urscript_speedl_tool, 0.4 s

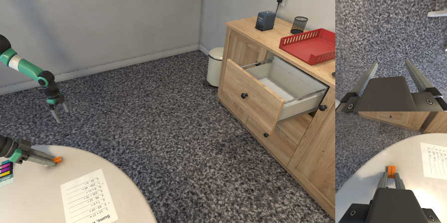R -468 695 518, 57 79 22, 46 -9 -88, 21. L -612 829 926, 0 100 0, -17 0 -99, 80. Base. Camera 1461, -2 66 75, 100 3 0

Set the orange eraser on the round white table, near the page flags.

speedl(in_tool([0.005, 0.000, -0.008, 0.00, 0.01, 0.00]), a=5) # right
rq_move(58) # right
speedl(in_tool([0.000, 0.000, 0.000, 0.00, 0.00, 0.00]), a=5) # left
rq_move(0) # left
set_base([0.000, 0.000, 0.000])
